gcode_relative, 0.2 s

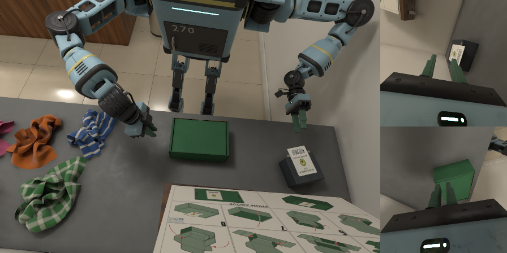R 542 -80 166, -5 41 -91, -100 -9 1, 13. L 407 473 144, 98 14 -13, -13 -5 -99, 36. Base. Camera 853 94 896, -44 -5 -90, -18 98 3

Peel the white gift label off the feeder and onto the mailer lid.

T2 G91 G1 X5.6 Y8.5 Z-35.1
